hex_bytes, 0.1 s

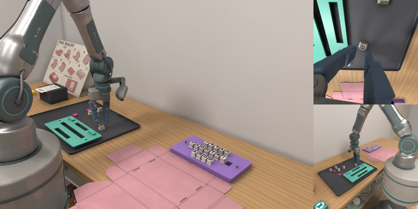R -222 554 1153, 0 100 -1, 88 0 47, 26. Base. Camera 1371, 1 38 92, 100 -2 0

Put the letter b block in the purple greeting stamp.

8047FF81D800800800B6D800800800
